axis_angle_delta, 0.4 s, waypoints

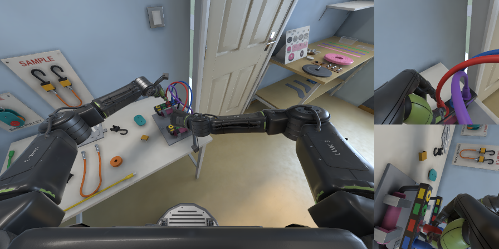R 539 32 912, 80 -11 -59, 11 99 -5, 3, tips 17 34 124, 16 58 126, 7 45 63, -10 43 55, -22 41 50. L 699 128 917, 15 -40 -90, -95 -31 -2, 3, tips 16 -35 124, 16 -60 125, 6 -45 63, -10 -43 55, -22 -42 50. Base. Head 0 50. Camera 101 1 1389, 64 0 -77, 0 -100 0

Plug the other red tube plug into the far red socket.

right position: 0.1 -0.1 -0.2; rotation: -0.24 0.92 -0.30 0.2; gripper: 0.0; thumb: 0.2 2.1 -0.8; index: 0.4 -2.1 -0.9; middle: 0.0 0.0 0.1; ring: 0.0 0.0 0.0; little: 0.0 0.0 0.0
left position: 0.0 0.0 -0.5; gripper: 0.0; thumb: 0.2 -2.4 -0.9; index: 0.4 2.4 -1.0; middle: 0.0 0.0 0.0; ring: 0.0 0.1 0.0; little: 0.1 0.0 0.0
base: 0.0 0.0 0.0
